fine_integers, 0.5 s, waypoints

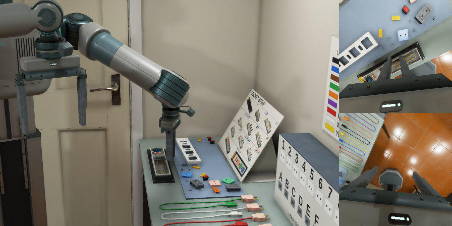R 626 -15 434, 0 0 -100, 0 -100 0, 128. L 163 576 66, 0 0 -100, 71 -71 0, 27. Base. Camera 1716 -318 803, -83 47 -30, 49 87 1
62644,-1492,43361,31400,-10,-40,12800,16306,57563,6623,-29013,-12030,20,2688,0,0,0

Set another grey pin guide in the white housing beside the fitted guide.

62555,-1458,43414,31413,-6,-18,12800,29172,58498,6593,-31346,-1594,25,2688,-11,2,6
